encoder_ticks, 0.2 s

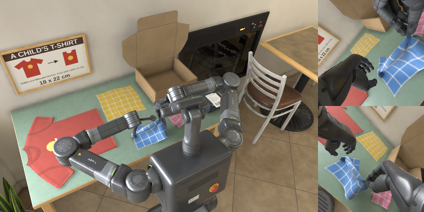R joints 111 41 -85 127 77 -86 77, 414 -91 142, -14 -1 -99, 97 19 -14, 0, tips 15 37 125, 21 49 125, 4 50 125, -13 47 122, -28 49 110. L joints 100 38 -86 128 58 -82 73, 438 60 91, 0 0 -100, -95 32 0, 29, tips 15 -25 124, 21 -69 126, 4 -69 126, -13 -68 122, -27 -71 110. Torso joints 192. Base. Camera -365 417 1157, 60 -38 -71, -50 -87 4
3313,2514,1075,3497,2926,1064,2919,0,15,37,125,21,49,125,4,50,125,-13,47,122,-28,49,110,3181,2479,1068,3503,2711,1119,2881,29,15,-25,124,21,-69,126,4,-69,126,-13,-68,122,-27,-71,110,192,0,0,2048

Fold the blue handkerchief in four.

3313,2514,1075,3497,2926,1064,2919,0,19,67,111,19,33,118,5,42,121,-13,48,122,-27,49,110,3159,2452,1053,3482,2676,1130,2887,39,15,-21,124,21,-73,125,4,-74,126,-13,-75,122,-28,-77,109,192,0,0,2048
